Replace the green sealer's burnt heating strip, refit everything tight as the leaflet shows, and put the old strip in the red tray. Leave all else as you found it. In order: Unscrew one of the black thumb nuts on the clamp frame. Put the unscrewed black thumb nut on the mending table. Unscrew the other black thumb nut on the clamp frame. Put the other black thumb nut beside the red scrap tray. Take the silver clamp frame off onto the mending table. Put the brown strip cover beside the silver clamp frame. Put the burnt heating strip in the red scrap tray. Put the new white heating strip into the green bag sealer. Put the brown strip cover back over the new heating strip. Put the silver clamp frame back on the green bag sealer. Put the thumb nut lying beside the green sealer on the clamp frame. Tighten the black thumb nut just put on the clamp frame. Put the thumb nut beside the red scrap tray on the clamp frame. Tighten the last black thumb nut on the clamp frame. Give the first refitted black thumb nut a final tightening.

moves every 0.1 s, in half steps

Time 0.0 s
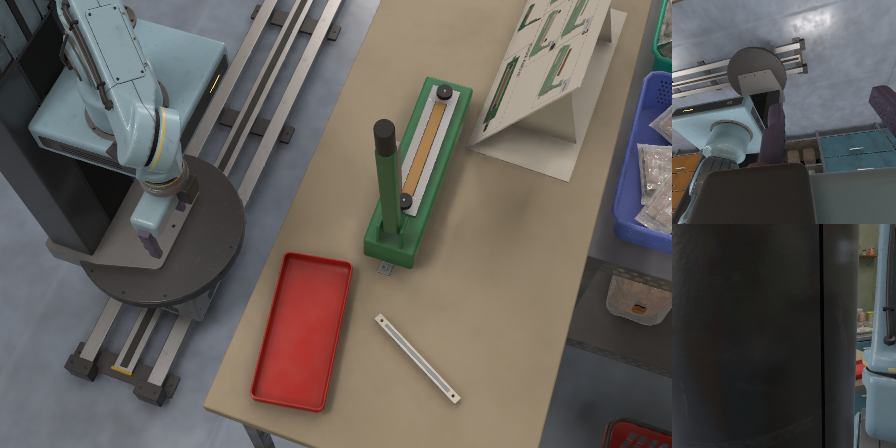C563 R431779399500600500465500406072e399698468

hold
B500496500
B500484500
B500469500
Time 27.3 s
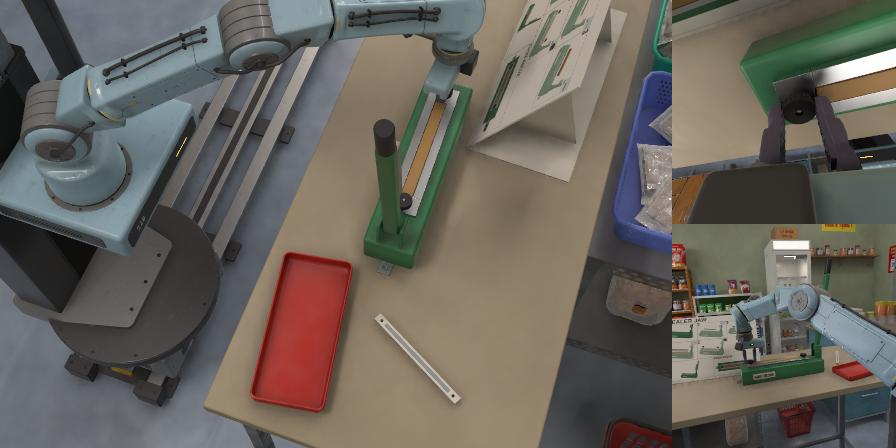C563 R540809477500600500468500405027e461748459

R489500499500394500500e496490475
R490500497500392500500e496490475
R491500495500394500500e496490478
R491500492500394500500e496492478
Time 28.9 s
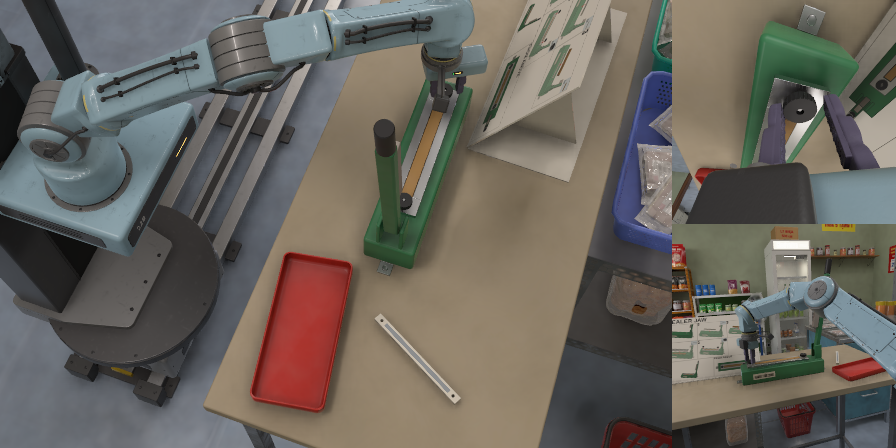C563 R535808473500600499599500515037e459745447

R494502505500540500500
R497502512500578500500
R501500517500596500500
R504498515500600500500e502504519
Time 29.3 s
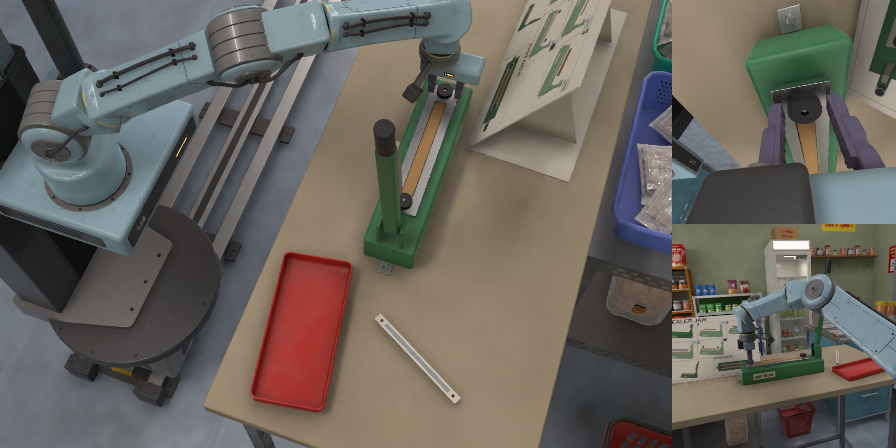C563 R535808476500600499591500458037e459743450

R508500514500602500500
R511502511500604500500
R513500510500604500500
R515500506500606500500
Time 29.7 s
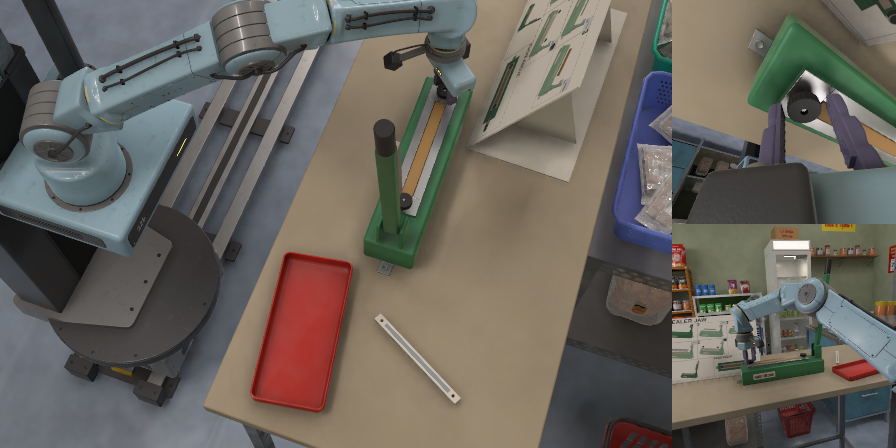C563 R538808478500600500533500406037e460745455

R518502504500610500500
R517502499500610500500
R516500495500610500500
R515500493500610500500
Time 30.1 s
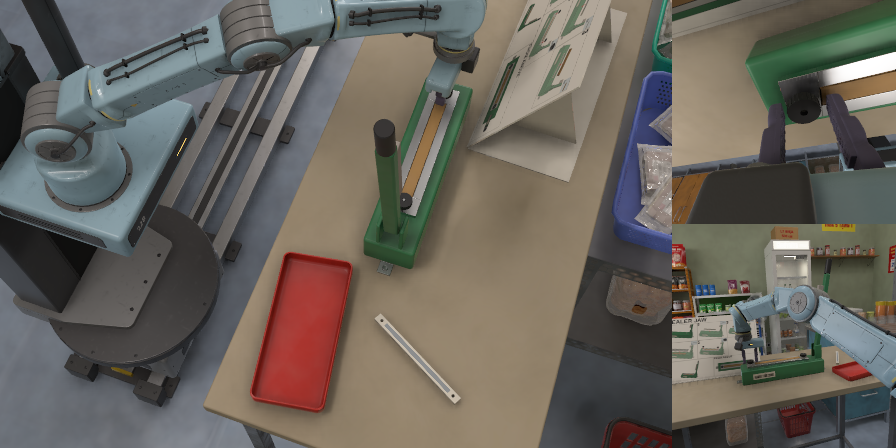C563 R541808477500600499451499413037e462749460

R515500490500610500500
R511500489500610500500
R508500484500606500500e504508499
R505500483500606500500e502502496
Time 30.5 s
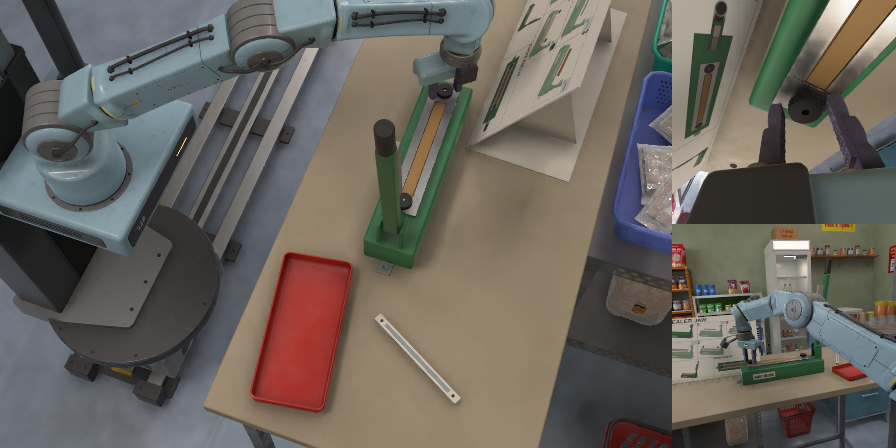C563 R543808475500600499405500467037e463752462

R502500483500606500500e499498498
R499500486500606500500
R495500484500604500500
R492500486502600499500
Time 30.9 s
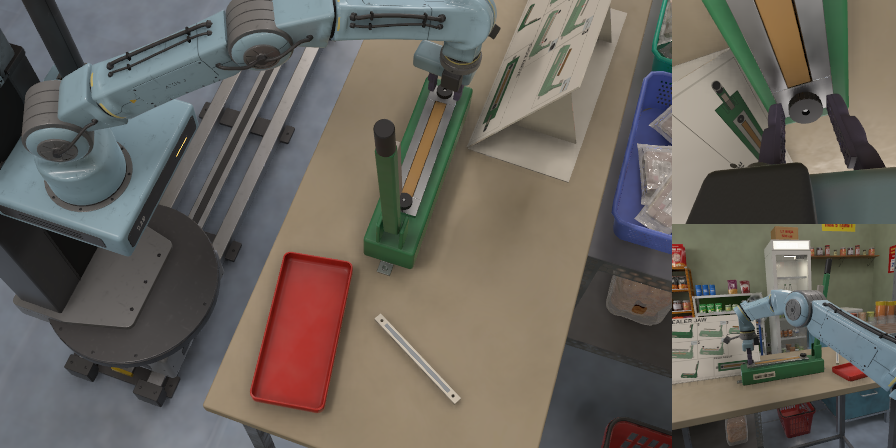C563 R543809471499600499415500553037e463751463

R489500489502602499500
R487500493500600500493
R489500499500566500500
R495500504500522500487
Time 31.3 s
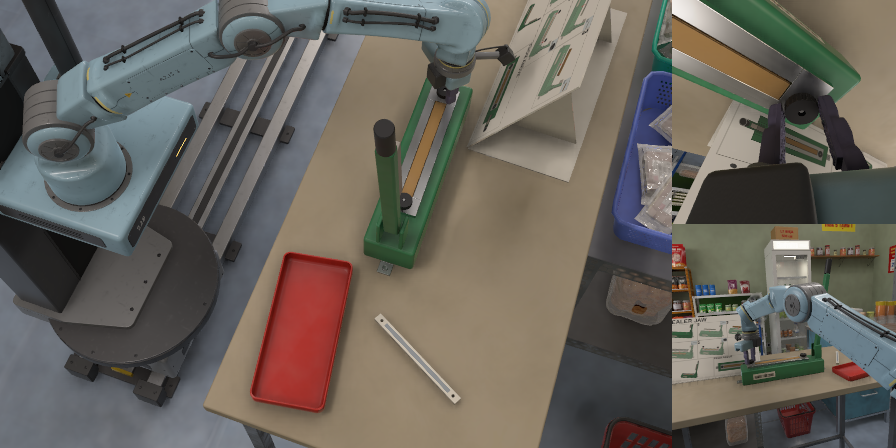C563 R541809470500600500459500591029e460746465

R501498504500470500500
R507498505500424500500
R508498507500402500500
R507498509500400500494
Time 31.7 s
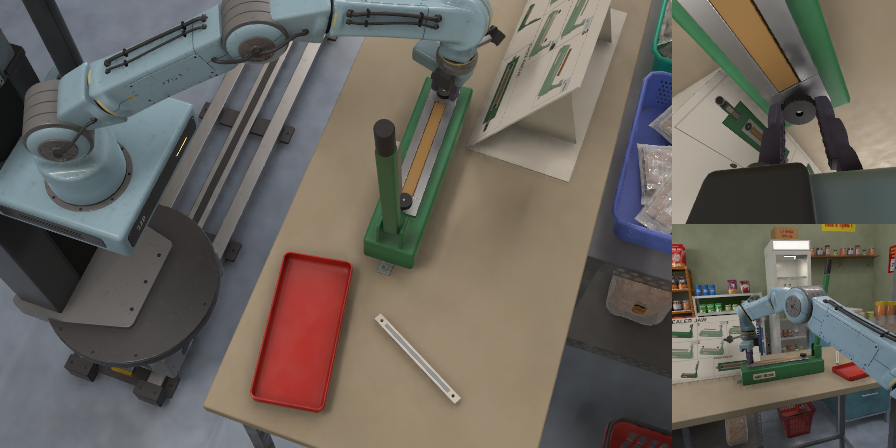C563 R542809472500600500422500563027e461748464

R505498509500398500500
R503498510500396500500
R500498510500396500500
R499498511500396500500
